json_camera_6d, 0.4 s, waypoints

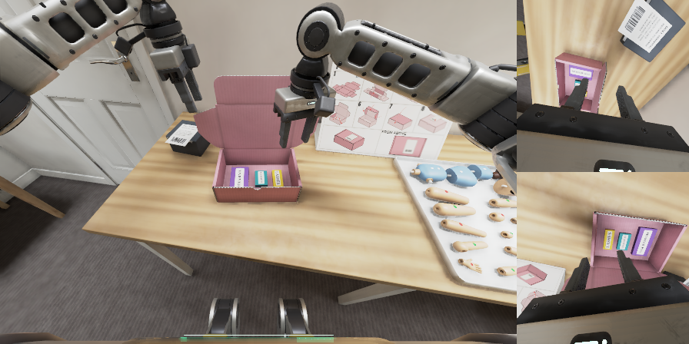R 89 -80 422, -3 64 77, -94 25 -25, 50. L -163 -180 438, 13 65 75, -2 -75 66, 51. Base. Head 0 49. Camera 1247, 0 -66 -75
{"right": {"position": [0.089, -0.080, 0.422], "rotation": [0.352, 0.723, -0.594, -0.936, 0.252, -0.247], "gripper": 0.050}, "left": {"position": [-0.163, -0.180, 0.438], "rotation": [-0.991, 0.100, 0.087, -0.018, -0.753, 0.657], "gripper": 0.051}, "base": [0.000, 0.000, 0.000], "head": [0.001, 0.849]}

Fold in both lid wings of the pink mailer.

{"right": {"position": [0.121, -0.115, 0.390], "rotation": [0.729, 0.560, -0.395, -0.681, 0.529, -0.507], "gripper": 0.050}, "left": {"position": [-0.163, -0.180, 0.437], "rotation": [-0.991, 0.100, 0.086, -0.019, -0.754, 0.657], "gripper": 0.051}, "base": [0.000, 0.000, 0.000], "head": [0.001, 0.849]}
